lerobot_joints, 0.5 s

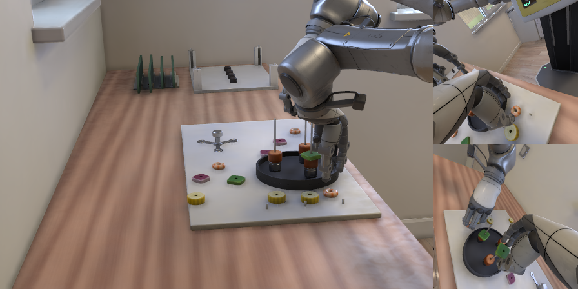R joints 96 66 -87 134 65 -54 63, 558 -80 143, 0 0 -100, 80 61 0, 36, tips 14 23 134, 26 76 135, 6 76 135, -11 47 60. L joints 87 55 -78 108 128 -62 -59, 543 72 66, 0 0 -100, 50 87 0, 36, tips 14 -25 134, 26 -77 135, 7 -77 135, -11 -43 71. Torso joints 625. Base. Camera 824 1085 473, -7 -94 -32, -100 8 -3
{"right_j1.pos": 95.8, "right_j2.pos": 66.2, "right_j3.pos": -87.1, "right_j4.pos": 134.3, "right_j5.pos": 65.3, "right_j6.pos": -53.9, "right_j7.pos": 63.1, "right_grip.pos": 35, "right_thumb_x.pos": 14.1, "right_thumb_y.pos": 23.5, "right_thumb_z.pos": 134.3, "right_index_x.pos": 25.6, "right_index_y.pos": 75.9, "right_index_z.pos": 135.1, "right_middle_x.pos": 6.4, "right_middle_y.pos": 75.5, "right_middle_z.pos": 134.8, "right_ring_x.pos": -10.9, "right_ring_y.pos": 46.5, "right_ring_z.pos": 60.5, "left_j1.pos": 87.1, "left_j2.pos": 54.6, "left_j3.pos": -77.9, "left_j4.pos": 107.7, "left_j5.pos": 127.7, "left_j6.pos": -62.1, "left_j7.pos": -59.0, "left_grip.pos": 34, "left_thumb_x.pos": 14.4, "left_thumb_y.pos": -25.0, "left_thumb_z.pos": 133.9, "left_index_x.pos": 26.0, "left_index_y.pos": -76.8, "left_index_z.pos": 135.1, "left_middle_x.pos": 7.1, "left_middle_y.pos": -77.0, "left_middle_z.pos": 135.4, "left_ring_x.pos": -10.7, "left_ring_y.pos": -43.4, "left_ring_z.pos": 70.9, "t1.pos": 625.0, "forward.pos": 0.0, "left.pos": 0.0, "turn_left.pos": 0.0}

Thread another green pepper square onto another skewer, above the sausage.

{"right_j1.pos": 97.7, "right_j2.pos": 66.8, "right_j3.pos": -86.8, "right_j4.pos": 133.5, "right_j5.pos": 70.0, "right_j6.pos": -53.4, "right_j7.pos": 61.2, "right_grip.pos": 35, "right_thumb_x.pos": 14.1, "right_thumb_y.pos": 24.5, "right_thumb_z.pos": 134.3, "right_index_x.pos": 25.6, "right_index_y.pos": 76.7, "right_index_z.pos": 135.1, "right_middle_x.pos": 6.4, "right_middle_y.pos": 76.7, "right_middle_z.pos": 134.8, "right_ring_x.pos": -10.8, "right_ring_y.pos": 43.5, "right_ring_z.pos": 70.2, "left_j1.pos": 87.1, "left_j2.pos": 54.7, "left_j3.pos": -77.8, "left_j4.pos": 107.8, "left_j5.pos": 127.7, "left_j6.pos": -62.2, "left_j7.pos": -59.0, "left_grip.pos": 34, "left_thumb_x.pos": 14.0, "left_thumb_y.pos": -24.4, "left_thumb_z.pos": 133.8, "left_index_x.pos": 26.0, "left_index_y.pos": -76.8, "left_index_z.pos": 135.1, "left_middle_x.pos": 7.2, "left_middle_y.pos": -77.4, "left_middle_z.pos": 134.9, "left_ring_x.pos": -10.7, "left_ring_y.pos": -43.4, "left_ring_z.pos": 71.0, "t1.pos": 624.6, "forward.pos": 0.0, "left.pos": 0.0, "turn_left.pos": 0.0}
